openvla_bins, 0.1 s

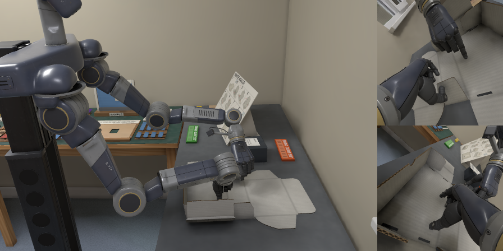R 109 265 1179, 5 91 42, 0 -42 91, 55, tips 14 -3 125, 17 93 128, 6 43 74, -10 40 66, -21 39 60. L 196 203 1268, 7 94 33, -17 -32 93, 18, tips 16 -24 107, 17 -70 108, 6 -43 74, -10 -41 66, -21 -39 59. Base. Camera 749, -5 -92 -40

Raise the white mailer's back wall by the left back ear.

124 128 128 128 128 128 173 128 128 128 128 128 128 128 128 128 128 128 128 128 128 128 128 126 131 130 133 124 48 128 128 128 128 128 128 128 128 128 128 128 128 128 128 128 128 128 128
